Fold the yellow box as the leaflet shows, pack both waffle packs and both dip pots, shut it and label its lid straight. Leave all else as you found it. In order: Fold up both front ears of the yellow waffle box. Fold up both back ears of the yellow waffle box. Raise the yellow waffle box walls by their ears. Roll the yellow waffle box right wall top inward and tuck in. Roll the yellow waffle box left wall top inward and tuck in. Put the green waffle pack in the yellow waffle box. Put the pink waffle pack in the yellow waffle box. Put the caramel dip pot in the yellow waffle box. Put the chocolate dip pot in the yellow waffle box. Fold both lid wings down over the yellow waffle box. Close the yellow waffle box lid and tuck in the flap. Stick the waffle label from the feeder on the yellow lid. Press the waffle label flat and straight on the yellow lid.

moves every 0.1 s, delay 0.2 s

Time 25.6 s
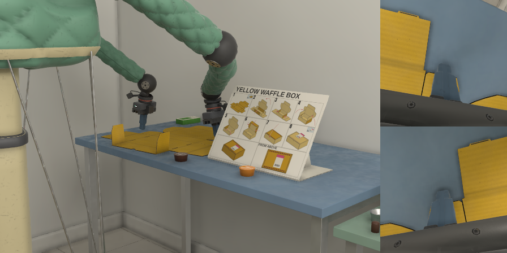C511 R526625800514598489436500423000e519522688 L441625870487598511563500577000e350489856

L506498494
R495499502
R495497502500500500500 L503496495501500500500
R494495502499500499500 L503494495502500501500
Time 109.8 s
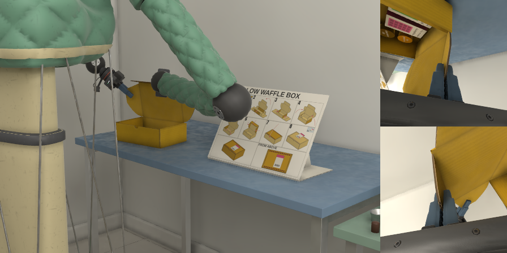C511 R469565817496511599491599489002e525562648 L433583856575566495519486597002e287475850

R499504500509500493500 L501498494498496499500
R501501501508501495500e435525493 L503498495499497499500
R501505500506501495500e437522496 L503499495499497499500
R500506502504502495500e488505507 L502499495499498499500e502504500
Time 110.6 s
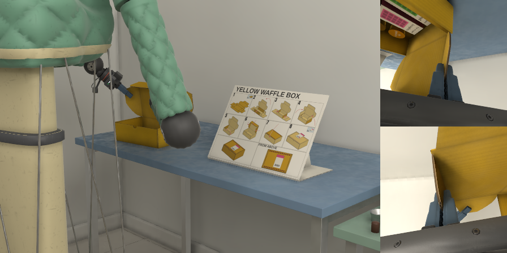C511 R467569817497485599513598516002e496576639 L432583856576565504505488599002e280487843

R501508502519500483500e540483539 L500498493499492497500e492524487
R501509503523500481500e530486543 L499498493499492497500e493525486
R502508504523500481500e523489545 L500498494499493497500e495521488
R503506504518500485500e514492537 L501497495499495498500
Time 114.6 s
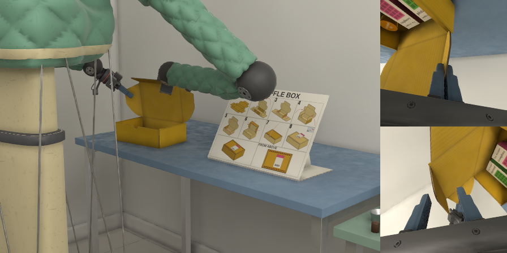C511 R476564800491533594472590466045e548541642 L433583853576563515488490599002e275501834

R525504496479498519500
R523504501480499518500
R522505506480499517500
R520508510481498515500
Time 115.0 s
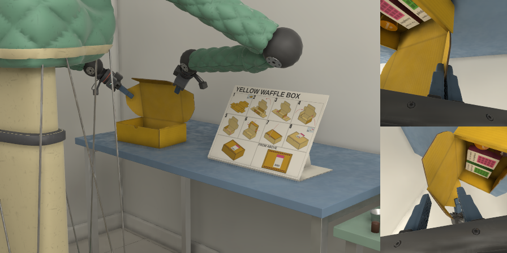C511 R488567797476556579451563440045e565517646 L433584853576563515489490599002e274501834

R519509513482498515500
R516512516483499516500
R508515517486499513500
R497517517491499508500e497507534
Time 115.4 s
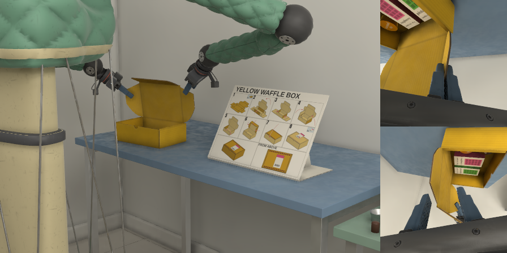C511 R497571801460568562441533426045e573502657 L433584853576563515489490599002e274501834

R488519515e494513531
R484520515499500501500
R486518511
R492509506
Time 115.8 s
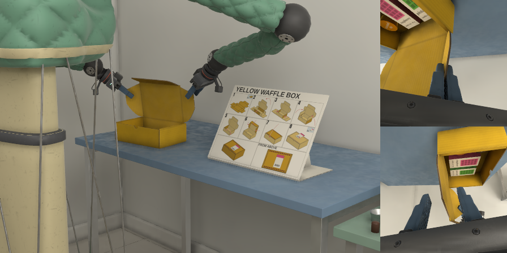C511 R497578809451570552439514422045e573502669 L433584853576563515489490599002e274501834

hold
hold
hold
hold
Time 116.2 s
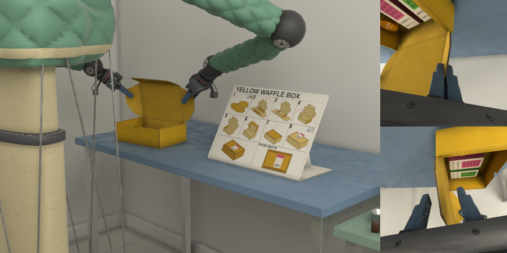C511 R494583812451570551439514422045e571506674 L433584853576563515489490599002e274501834

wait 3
R500498498500500500460
R500498498500500500460
R500499498500500500460
R500499499500500500472
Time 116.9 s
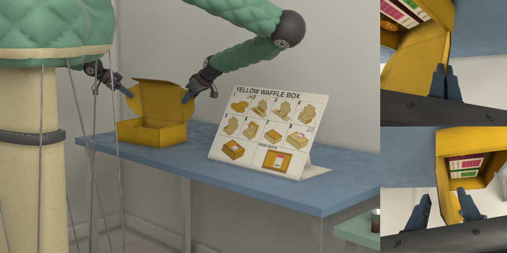C511 R494583812451570551439514422045e571506674 L433584853576563515489490599002e274501834

hold
hold
hold
hold
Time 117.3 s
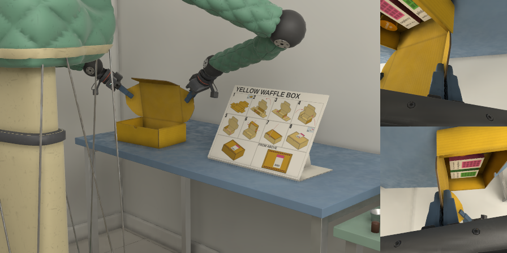C511 R494583812451570551439514422002e571506674 L433584853576563515489490599002e274501834

R497500497501510501500 L501499497500494499500
R495501495502521502500 L501500495500489498500
R493502493502525502500 L501500493499487498500
R492501494502525503500e481538480 L501499494499487498500
R492501495502524503500e476543482 L502499495500488499500
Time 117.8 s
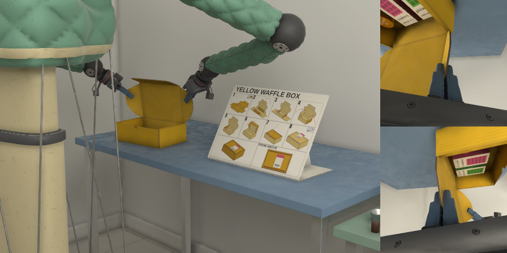C511 R493583811460569561425514435002e570509670 L433584852575562522479491597002e273506831

R492502497502524503500e470549482 L502500495499487498500
R492503497503525503500e465553483 L503500495499486498500
R492502498503527503500 L503500495499485498500
R490502498504529503500 L503499494500484498500
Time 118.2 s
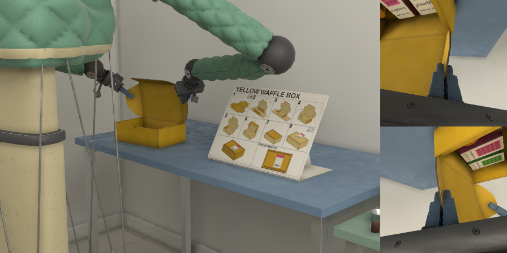C511 R490583810480566573407512464002e561526660 L433584851571562535460494592002e272517824

R489502499504531503500 L502500494500483497500
R489502499504531503500 L503500493500483497500
R489502500505532503500e437553506 L503500494500484497500
R489502500506531503500 L503500494500484496500
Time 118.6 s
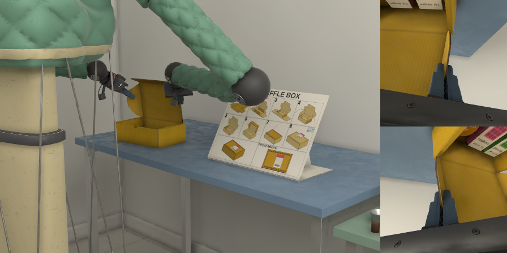C511 R487584809510562578401509506002e542549654 L434584849563560550440496580002e275530816

R489502501507531502500 L502501494501484495500e516530480
R489503501508530501500 L502502493502484494500e516530478
R489505499510527500500 L500503491505487493500
R489508495514521497500 L497506489509490490500
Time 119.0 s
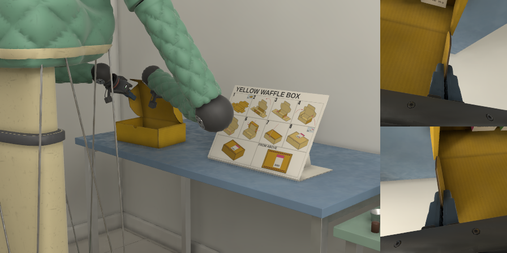C511 R482585809542556571413503549002e515569656 L435585847552556564422500563002e280543807

R489511490517514492500e464515492 L494509487513493487500
R489515486519507488500e482506485 L492513486517497485500
R491517485520503485500e491502483 L491515486520499485500e491519458
R492519486520501484500e493501487 L491517487520499485500e496518460
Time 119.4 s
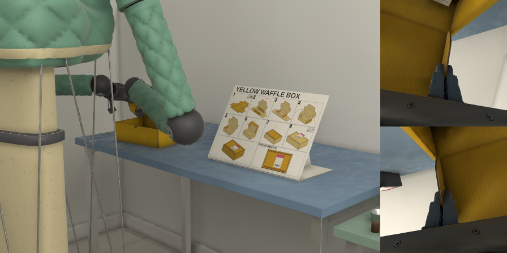C511 R478588808563538567428496570002e494580656 L433588843551538577415505553002e281554794

R493518489517500486500 L492516489517499487500
R496510493510500492500 L495509493510499492500
hold
L500498499500500500500
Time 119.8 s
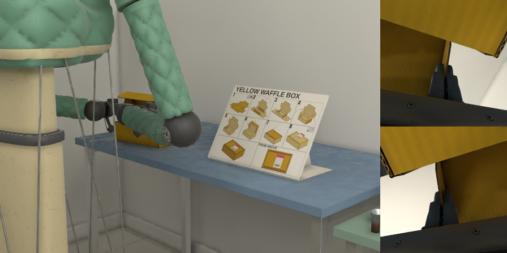C511 R474594803568507573427492568002e491580650 L430595838555507583417508555002e279561778

hold
hold
L500498499500499500514
hold
hold
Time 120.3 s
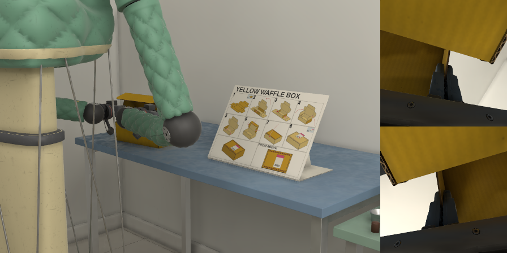C511 R474595803568506573427492568002e491580650 L430595838555506583417508555002e279561777

hold
hold
L500498496
L498498494
L491497484500501500500
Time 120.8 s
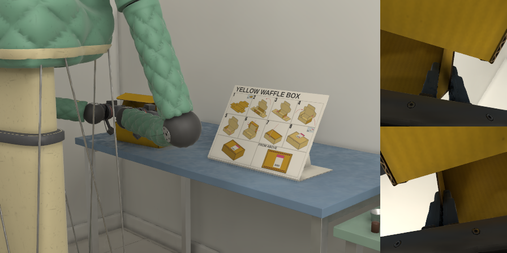C511 R474595803568506573427492568002e491580650 L430595838555506583416508554017e279561776

L482496474
R500500499 L476494469498502501500e474485494
L475490473494504502500
L478486488487506505500
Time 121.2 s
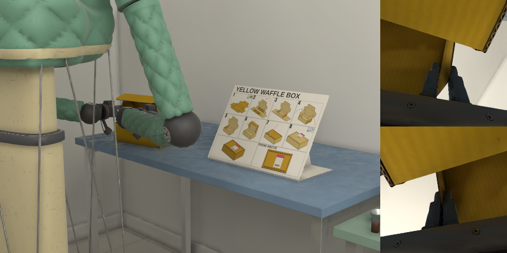C511 R474595803568506573427492568002e491580650 L426594833555506583417508555016e274560774

L483482505481508508500
L486479515477510509500e474447553
L489480516477510509500e481442559
L491480515477510509500e486440558
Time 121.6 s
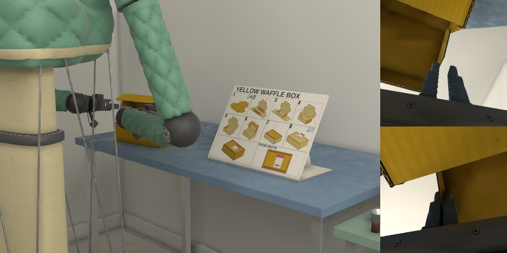C511 R474595803568506573427492568002e491580650 L417589827561523576421512560016e262547780

L496481512477509509500e494444554
L503483509478509509500
L510485506479509508500
L515486505479508508500
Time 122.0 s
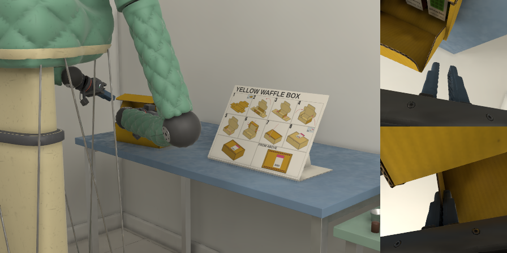C511 R474595803568505573427492568002e491580650 L413582834565553555427523564016e255524802

L520487504479508508500e522485532
L524488502479509508500e527495528
L528489500478509509500
L533489498476510509500
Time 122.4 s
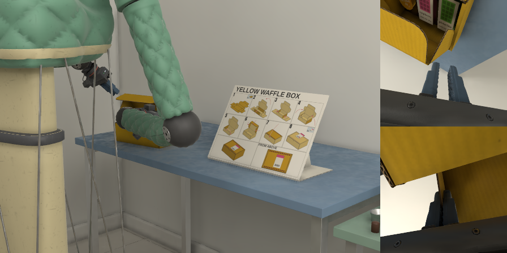C511 R474595803568505573427492568002e491580650 L418577837563572530431534564016e261513817

L539490496475510510500
L542496491478509508500
L542502485483507506500
L541510480488505505500
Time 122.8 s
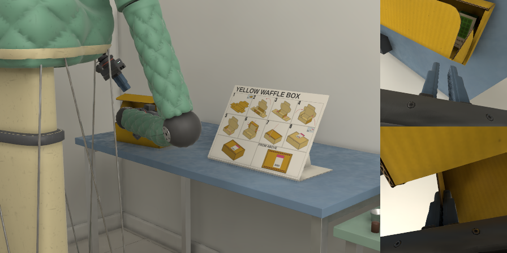C511 R474595803568505573427492568002e491580650 L431573837555584496434546560016e277513830

L540512479491504504500
L539514478493503503500e547522506
L533514480494502502500e540517504
L521513483496501502500e526514500
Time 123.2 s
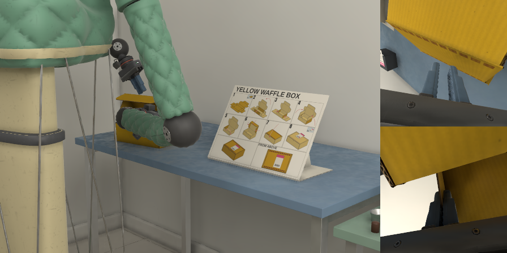C511 R474595803568505573427492568002e491580649 L448577830547585475436552556016e297522835

L507510487498501501500e512510497
L500506492e504505498
L499501496500500500500
hold
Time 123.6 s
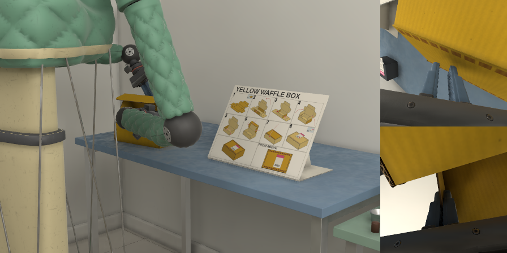C511 R474595803568505573427492568002e491580649 L458583824544584468435554554016e308528835

hold
R501500498500501500514
hold
hold
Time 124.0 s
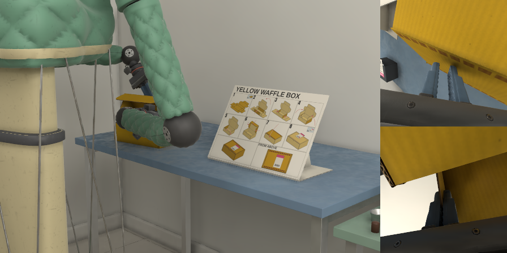C511 R474595803568505573427492568002e491580649 L457583823544584468435554554016e308528835

hold
R499498498
R497498496
R493498492
R484497483
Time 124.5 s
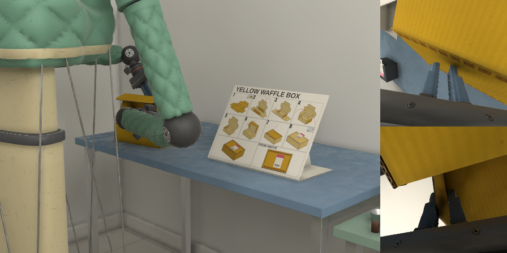C511 R474595803569506573428492569016e491580649 L457583823544584468435554554016e308528835

R476496474e492500486
R470495468499499502500e491500481
R469495466496498506500e491499477
R471495468490495514500e494497474
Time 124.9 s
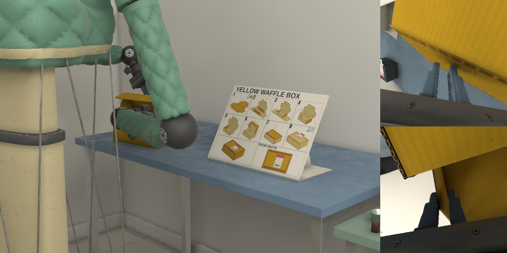C511 R468594797568506573428492569016e488580645 L457583823544584468435554554016e308528835

R476494472484493521500e499494475
R479493476481491526500e504494481
R479493481480490528500e508496492
R478492491480490529500e509500508 L500500498500499500500
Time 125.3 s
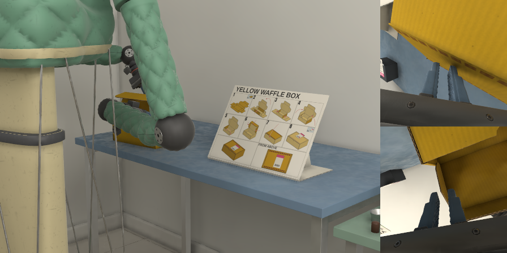C511 R457593784561527574425488566016e486579634 L457583823544584468435554554016e308528835

R477491500480490528500e508503524 L499501498
R476490506479490528500e506506535 L498502498500499500500
R476491509479490529500e504507542 L498503497500499500500
R478493514478490530500e502507547 L498503497
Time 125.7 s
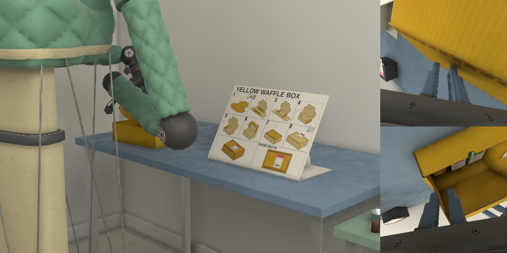C511 R447590780532567568424475560016e489578634 L457583823544584469435554553016e307528835

R480496517479490529500e499506550 L498503497500499500500
R482500522479490528500 L498503496
R485503526480490528500 L497504495
R490505527482491525500
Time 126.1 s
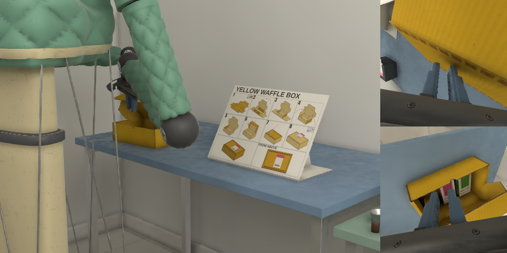C511 R438587785491589545428463559016e489581651 L457584823545584469435555552016e306528835

R495508523487493519500 L498502496
R501511517493497510500
R507513513499499502500
R510514511505500496500
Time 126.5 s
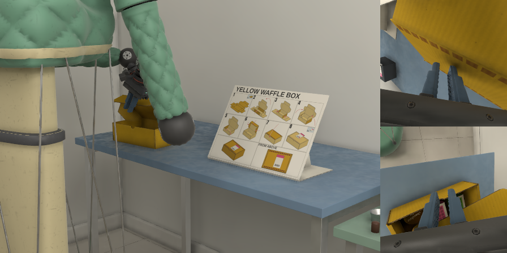C511 R433590796457588520435454560016e486582669 L456585822545584469434555552016e306529834

R512514511510500492500
R514511512516500488500
R515506512519500485500 L499502496
R512500513519500485500 L498504495
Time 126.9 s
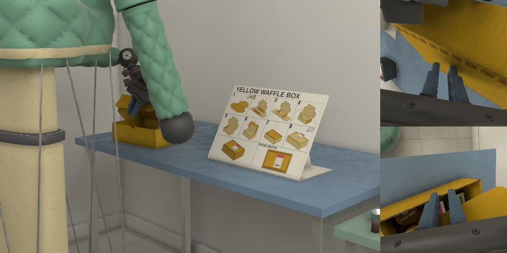C511 R436596801458588523433453558016e487582670 L456585822545584469434555552016e305529834

R509496513518500485500 L496506494
R506498510518500485500 L495509492
R505503506518500486500 L494512490
R502507501517500487500 L493515488
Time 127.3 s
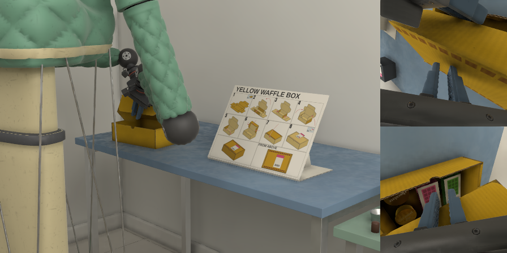C511 R441598807476586545424454546017e489581664 L455586821546584470435555552016e305529834

R500507497514500489500 L494516489
R497507494511500492500 L494517489
R496505492507500495500 L495517491
R495499488504500497500 L497515493
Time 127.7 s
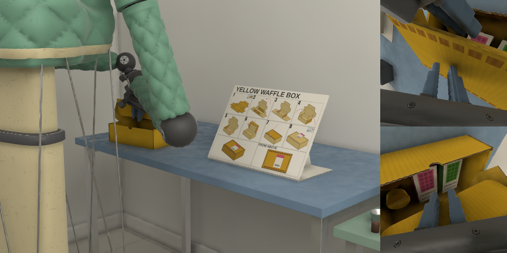C511 R441601808490577563416459536017e488582656 L453591818545584469434555552016e303531832

R494493484 L497514494
R496488480 L498513495
R500487476e506496485 L498513495
R505486475e510494483 L498514495
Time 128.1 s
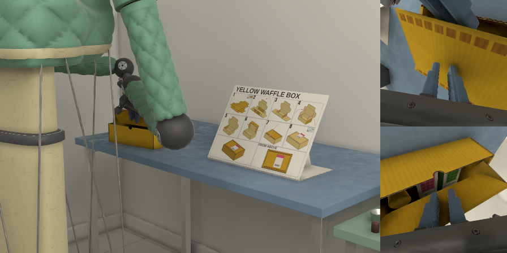C511 R439601804494573569414461533016e485582649 L451596816545584469434555552016e302533830

R508486475e512493482 L498514495
R509486478e512493484 L498513496
R509487479e512493485 L499510497
R510488482e512494488 L499508497
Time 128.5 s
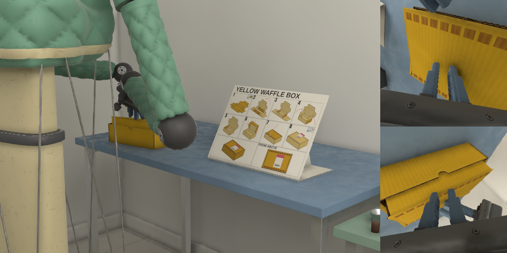C511 R440596794494573569414461533016e488579641 L450601815545584469434555552016e302534828

R509491484e511494490 L499507498
R508492486e510495492 L499506498
R508493488e509495493 L500505498
R506495492e507497497 L500503498
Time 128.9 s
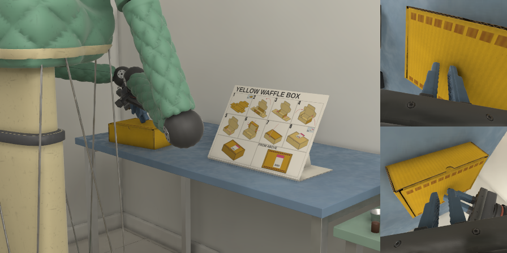C511 R444592787494572569414461533016e493577634 L450605814545584469434555552016e301536827

R504496495e505498500 L500502498
Re502499502
hold
hold
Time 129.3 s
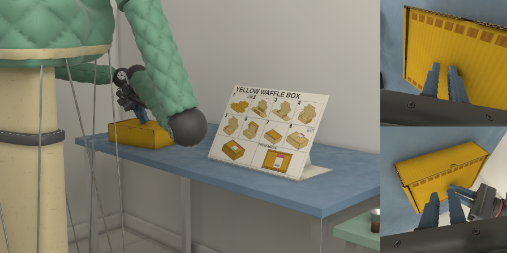C511 R446590784494573569414461533016e495575631 L450606814545584469434555552016e302536827

L500502498
R501499499
R504498498500499500500
R509496497498496499500
R515494496494485498500
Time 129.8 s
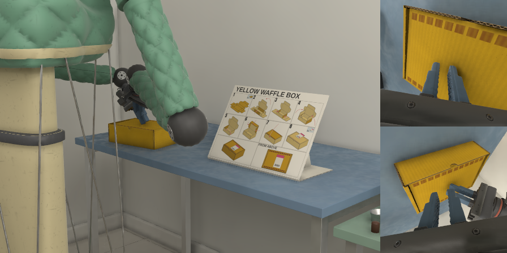C511 R446590784494573569414461533016e495575631 L450606814545584469434555552016e302536827

R521492496490474496500
R523492496488468494500
R519493495488468493500
R517493495489467492500
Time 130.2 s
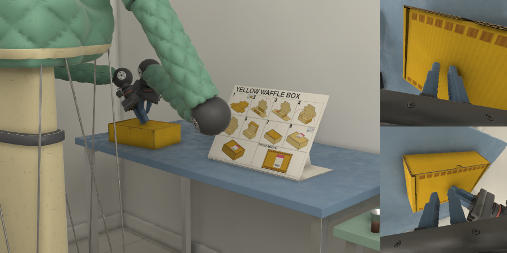C511 R453588783482579558406468514016e512568637 L450606814545584469434555552016e302536827

R516492495490466491500
R514493495491467490500
R514493496492467489500
R513494496493467488500 L500500498
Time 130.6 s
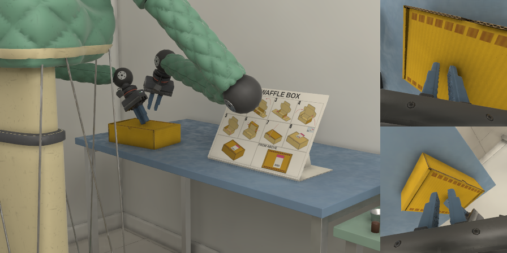C511 R460585781471589535406479474016e536554652 L450606814545584469434554552016e301536827

R513494497495468487500 L500495498
R512494496497468487500 L501483498
R512494496498467486500 L506473499502502501500
R513494496500467486500 L522476499508508503500
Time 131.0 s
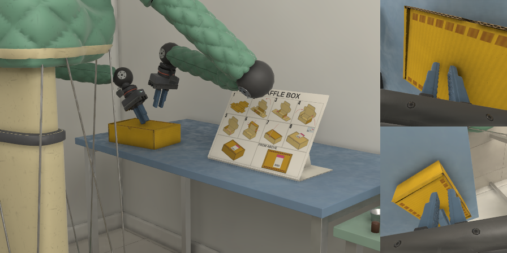C511 R466584780476596514424491436016e547544666 L450605814545584469434554552016e301536827

R513494496502468487500 L538488496513514505500
R514494496503468487500 L551495495519520506500e574501521
R514495496504469487500 L552499495523523506500
R514495497506468488500 L551499495525525504500
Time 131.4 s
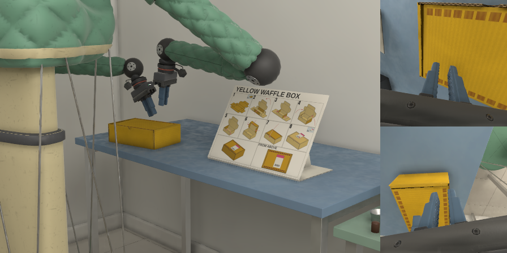C511 R471582779491599507460503408016e553536676 L460598814537589474440544567016e312535832

R514494496508468489500 L546499494525524502500
R512493496509468490500 L542497493526524499500
R512493495510468490500 L539496493525524497500e551490506
R513493497511468492500 L537496493525524495500
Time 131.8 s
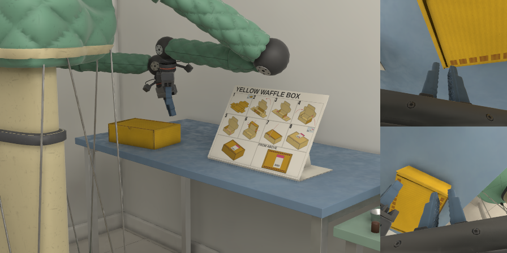C511 R477580778502599515506515401016e559528678 L481598812527596496467513593016e340533838

R516494497512467493500 L538495493525525493500
R518493497513467495500 L536495493523524491500
R519492496513469496500 L537493493522525489500
R518492495510476498500 L535494493521524487500e519495501
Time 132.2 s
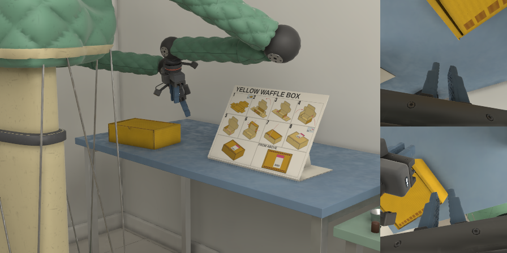C511 R483578777502595532552527419016e566517669 L498597809537591519501479598016e357530840

R515492497507484499500 L535493492520524485500e516496500
R508495498504492500500 L535493492518524483500e511499498
L536493492517525481500e508503496
L537493492515525480500e507508493
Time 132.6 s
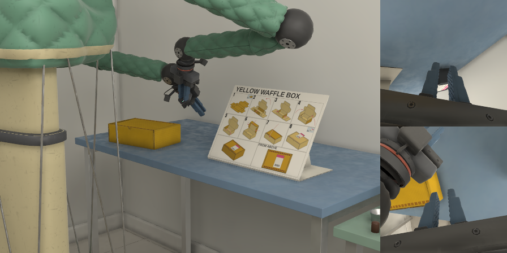C511 R491575776493590544574534442016e572506656 L513595806561575527526449582016e365527840

L540493491513525478500e507514489
L543493491511524477500
L545494490509524476500
L549497489507524476500
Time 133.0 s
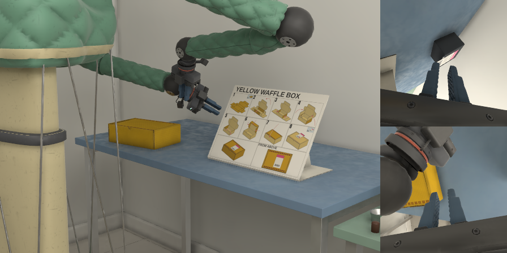C511 R491575775493589544574534443016e572504654 L530592803586549514533426558016e368530838

L547501490505523478500
L539507492503517483500
L528510495501512487500
L513507498
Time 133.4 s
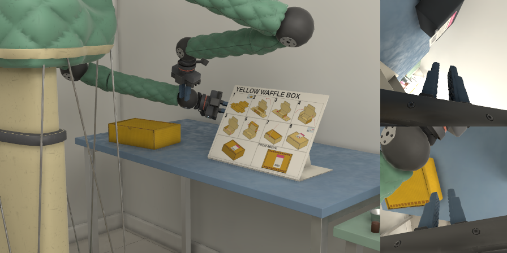C511 R491575775493589544574535443016e572504654 L550592799597520487524412540016e373547822

L502502500500501497500
hold
hold
L499497501
